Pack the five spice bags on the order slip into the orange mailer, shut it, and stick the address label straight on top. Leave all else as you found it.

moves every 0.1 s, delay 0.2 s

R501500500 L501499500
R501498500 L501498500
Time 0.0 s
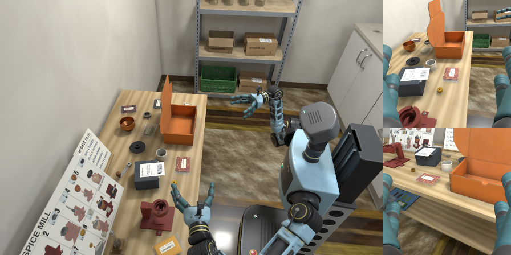C545 R562715502409514462462503592112t519434631i519566631m481566631r481434631e633779506 L501691363488509599599511511111t519566631i519434631m481434631r481566631e556745310

R501495500e500495500 L501494500e500495500
R501489500e500490500 L501489500e500490500
R501483500e500483499 L501483500e500483500
R501477500e500478499 L502477500e500478500
R501472500e500473501 L502472500e499473500
R501467500e499469505 L501467500e498469501
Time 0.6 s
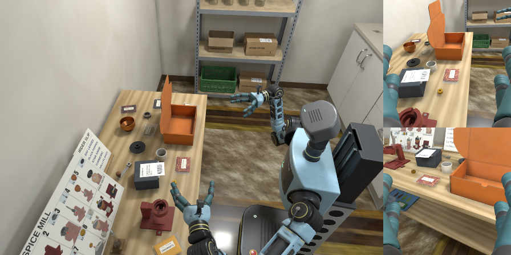C545 R562713502409514462462503592112t519434631i519566631m481566631r481434631e633776506 L501688363488509599599511511111t519566631i519434631m481434631r481566631e556742310

R502466500e499468505 L501466500e498468501
R501467500e499469504 L501467500e498468500
R501470500e499471502 L501469500e499470500
R501472500e500473500 L501472500e500473500
R501472500e500473500 L501472500e500473500
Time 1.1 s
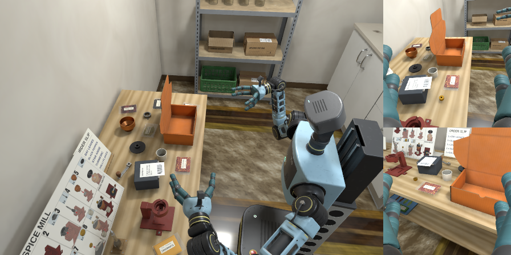C545 R562700502409514462462503592112t519434631i519566631m481566631r481434631e633764508 L501675363488509599599511511111t519566631i519434631m481434631r481566631e555730310

R501473500e501473498 L502473500e500474500
R501473500e500473499 L502472500e500473500
R502473500e500474499 L502473500e500473500
R502472500e500473500 L501472500e499472500
R501473500e500473499 L501473500e500473500
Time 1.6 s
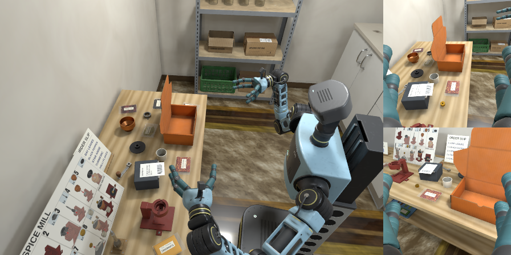C545 R562689502409514462462503592112t519434631i519566631m481566631r481434631e633753508 L501664363488509599599511511111t519566631i519434631m481434631r481566631e555719310

R501472500e500472500 L501472500e500472500
R501472500e500472500 L501471500e500472500
R501472500e500472500 L501471500e499472500
R501472500e500472500 L501472500e499472501
R501472500e500472500 L502471500e500472501
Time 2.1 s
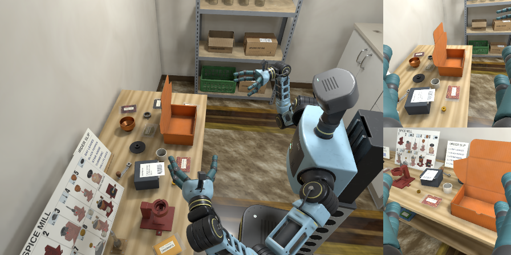C545 R562678502409514462462503592112t519434631i519566631m481566631r481434631e633741508 L501653363488509599599511511111t519566631i519434631m481434631r481566631e555708310

R501471500e500472500 L502471500e500472500
R502472500e500472499 L502472500e500472500
R502472500e500472499 L501472500e500472500
R502472500e500472499 L501472500e500472500
R501474500e501473498 L501473500e500473500
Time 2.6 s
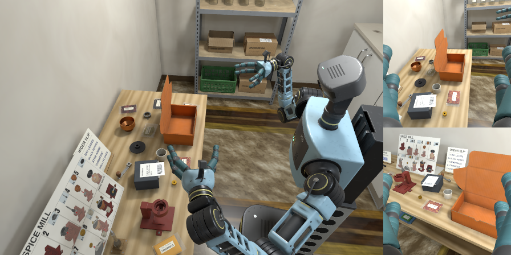C545 R562666502409514462462503592112t519434631i519566631m481566631r481434631e633730508 L501641363488509599599511511111t519566631i519434631m481434631r481566631e555696310

R501478500e502476494 L502477500e502476500
R501484500e502482494 L502483500e502482500
R501490500e501489496
hold
hold
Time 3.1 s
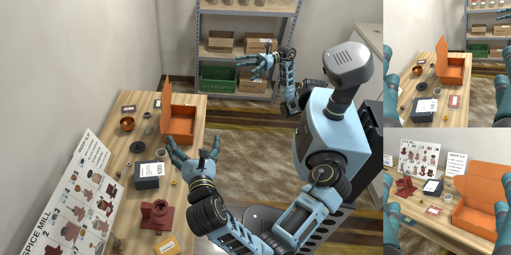C545 R562656502409514462462503592112t519434631i519566631m481566631r481434631e633720506 L501631363488509599599511511111t519566631i519434631m481434631r481566631e556686310

hold
hold
hold
R502498499499499501500
R500494494497497502500
R499488486492494503500e498499502
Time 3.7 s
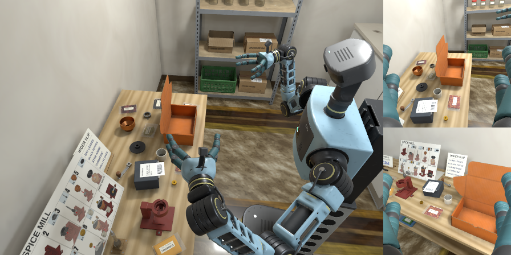C545 R562655502409514462462503592112t519434631i519566631m481566631r481434631e633719506 L501631363488509599599511511111t519566631i519434631m481434631r481566631e556685310

R498480477486489505500e498498503 L501499500
R498472467478483506500e498498503
R501463460470477507500e495498503
R504455455461472505500e493498503
R510447455453466502500e492498503
